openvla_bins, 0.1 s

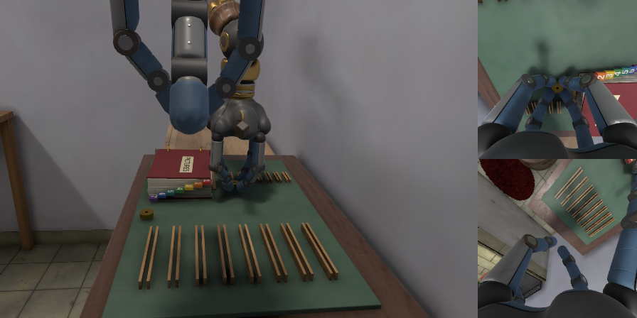R -47 -60 332, -5 94 34, 99 0 14, 9, tips 0 -14 179, 146 0 157, 0 14 179, -146 0 158. L -8 47 737, -5 94 34, -66 23 -72, 17, tips 0 18 178, 18 0 178, 0 -19 178, -19 -1 178. Base. Camera 1217, 5 -94 -34

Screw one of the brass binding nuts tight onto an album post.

128 128 128 128 128 128 12 128 128 128 128 128 128 128 128 128 128 128 128 126 115 128 129 112 122 3 128 128 128 128 128 128 128 128 128 128 128 128 128 128 128
